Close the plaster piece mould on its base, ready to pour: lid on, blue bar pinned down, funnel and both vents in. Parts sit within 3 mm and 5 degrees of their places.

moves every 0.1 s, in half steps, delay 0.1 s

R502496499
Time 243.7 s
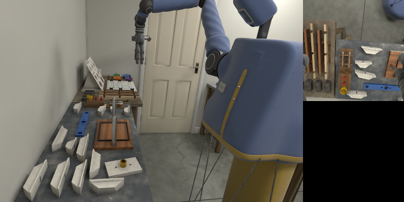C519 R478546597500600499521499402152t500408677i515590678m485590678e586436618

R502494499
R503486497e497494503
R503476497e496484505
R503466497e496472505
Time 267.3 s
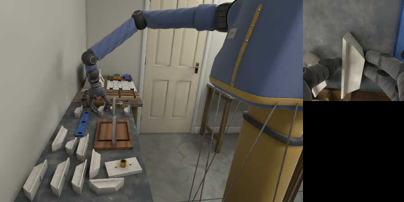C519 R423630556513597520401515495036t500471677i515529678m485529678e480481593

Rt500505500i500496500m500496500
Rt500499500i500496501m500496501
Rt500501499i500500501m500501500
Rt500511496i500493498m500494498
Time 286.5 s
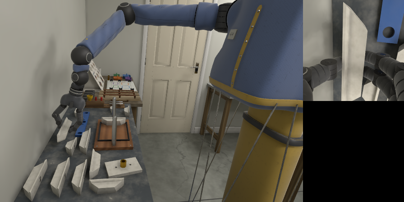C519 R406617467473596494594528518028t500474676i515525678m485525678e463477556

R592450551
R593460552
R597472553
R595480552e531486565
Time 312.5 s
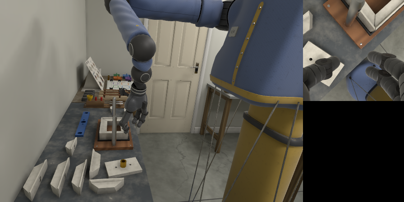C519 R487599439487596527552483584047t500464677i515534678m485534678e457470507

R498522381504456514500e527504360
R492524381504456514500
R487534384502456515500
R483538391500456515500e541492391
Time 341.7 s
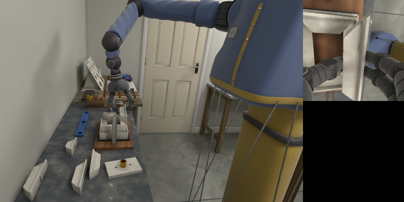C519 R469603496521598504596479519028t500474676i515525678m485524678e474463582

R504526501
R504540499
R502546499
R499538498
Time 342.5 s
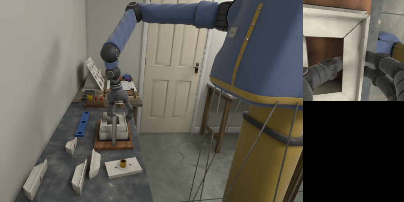C519 R469617496521598504596479520028t500474676i515525678m485524678e472471579

Rt500525490i500480492
hold
hold
R502498499t500513496i500490497m500489497
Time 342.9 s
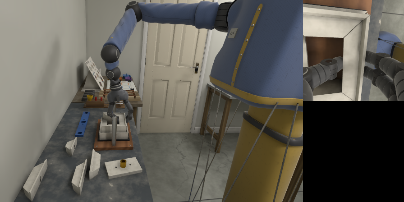C519 R469617496521598504596479520028t500474676i515524677m485524678e472471579

Rt500501500i500500501m500499500
Rt500498500i500501500m500501500
Rt500497500i500502500m500502500
Rt500497500i500503500m500503500
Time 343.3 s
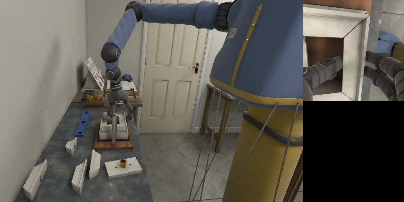C519 R469617496521598504596479520032t500471676i515526678m485526679e472471579

Rt500493500i500507500m500508500
Rt500495500
hold
Rt500499500
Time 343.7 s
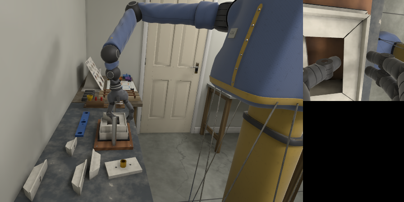C519 R469617496521598504596479520045t500465676i515533678m485533679e472471579

hold
R502494499
R502488499
R502478499
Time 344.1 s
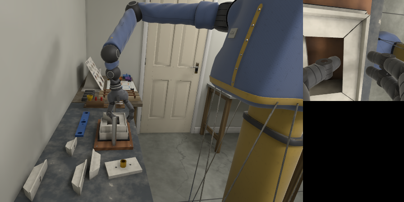C519 R469616496521598504596479520046t500465676i515534678m485534679e472470579

R502466499
R502464499
R502470499
R503482497
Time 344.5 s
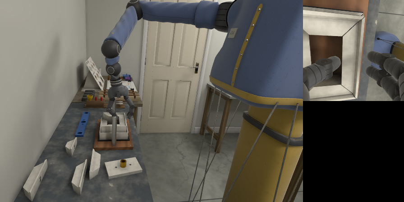C519 R469611496521598504596479520047t500465676i515534678m485534679e473468581

hold
hold
hold
hold
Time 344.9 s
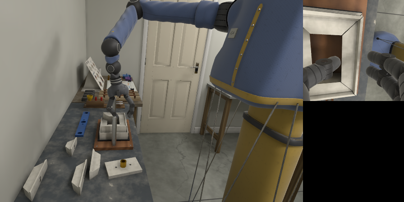C519 R469609496521598504596479520047t500465676i515534678m485534679e473467581

R495490495499500502500t500508500i500492500m500491499
R485486485498500506500t500512500i500488500m500487499
R465484469499500510500t500511500i500488500m500488500
R447486454498500514500t500506499i500495499m500495499e483490464
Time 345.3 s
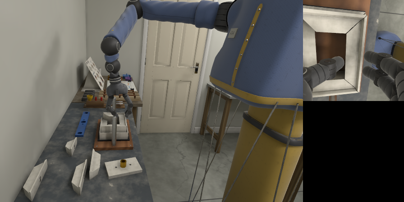C519 R466608494518598503596481520029t500474676i515526678m485525678e473466581

R429488434498500516500t500502500i500497500m500498500
R421490421497500518500t500506499i500495499m500495499
R421494413496500520500t500514495i500489497m500489497
R422494409496500520500t500502500i500498500m500499500e473502428
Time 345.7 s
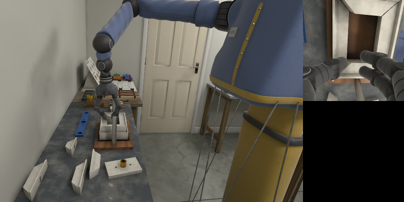C519 R451606480508600501598492520017t500480676i515519678m485520677e468464570

R427496404495500519500t500495502i500503501m500503501e474502424
R430496401495500519500
R436498397496500520500
R441500394496500520500
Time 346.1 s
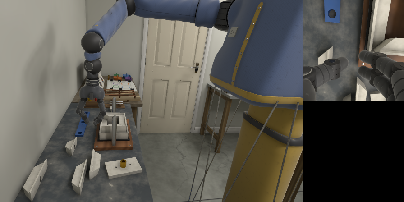C519 R434606460495600499598505520018t500479676i515519678m485520678e462465554

R446502391496500520500
R450502390495500519500e485516413
R455504387495498519500e488516409
R459506387496498520500e492520404
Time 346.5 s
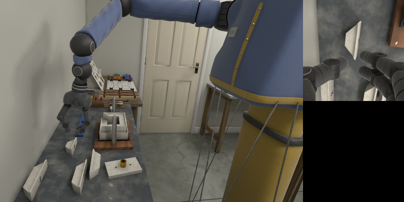C519 R421607434481598496596519520020t500478677i515520678m485520678e458468530

R466510386496500520500e493528400
R471514384495500519500e497530401
R475514383494500521500
R485524385496500520500
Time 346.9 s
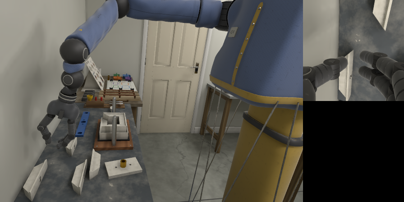C519 R414609413470595493593530520020t500478677i515520678m485520678e457471514

R489526399495500519500
R496532420496500515500
R501530452497500512500
R503524476
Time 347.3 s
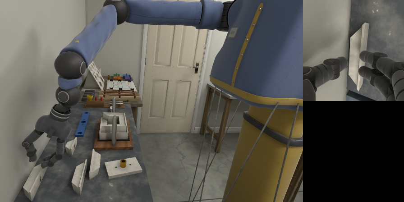C519 R411616393460591491589541518020t500478677i515520678m485520678e458479495

R502512492
hold
hold
R504508499
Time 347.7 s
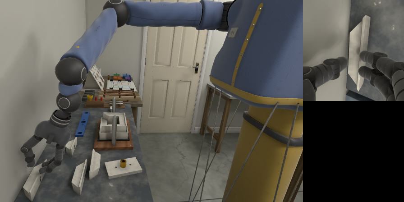C519 R411618392459591491589543518020t500478677i515520678m485520678e459482492

R505518497
R505530497e504520485
R502534499e505524489
R504530499
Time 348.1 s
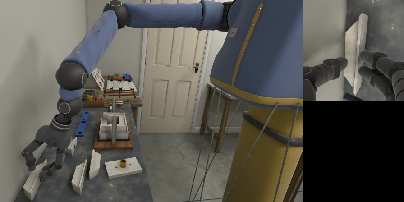C519 R411623391459591491589542518020t500478677i515520678m485520678e459484491

R504520499
R504510499
hold
hold
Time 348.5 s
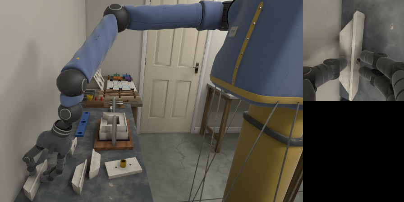C519 R412627392458590491589543518020t500478677i515520678m485520678e460488490

hold
hold
Rt500504500i500496500m500497500
Rt500505500m500496500
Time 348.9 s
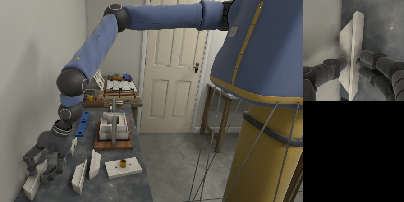C519 R412627392458590491589543518019t500479677i515520678m485520678e460488490

Rt500505500i500495500m500496500
Rt500505500i500495500m500496500
Rt500505500i500495500m500496500
Rt500502500i500495500m500496500
